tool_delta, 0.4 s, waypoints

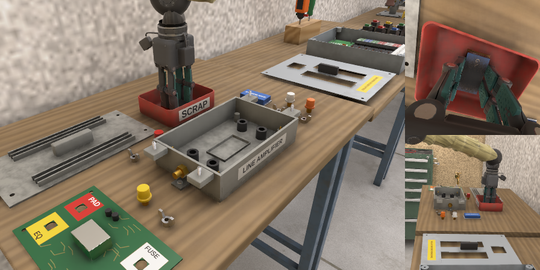R -67 320 691, 0 100 0, 66 0 75, 35. Camera 352, -1 52 85, 100 1 0

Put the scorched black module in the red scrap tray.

R499499502500500500519
